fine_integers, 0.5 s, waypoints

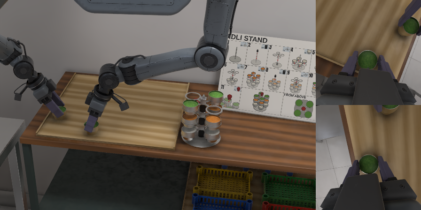R 165 168 49, 4 34 -94, 99 -11 0, 52. L 256 301 49, 8 -52 -85, -99 -15 0, 56. Base. Camera -1400 -122 1057, 86 3 -51, 4 -100 2
16474,16837,4874,-21493,-19158,-3801,5243,25568,30113,4948,20568,-17738,5867,5600,0,0,0

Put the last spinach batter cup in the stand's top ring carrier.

16471,16757,6139,-21497,-19153,-3798,5012,25600,29932,6344,20578,-17739,5846,5002,-2,17,-1
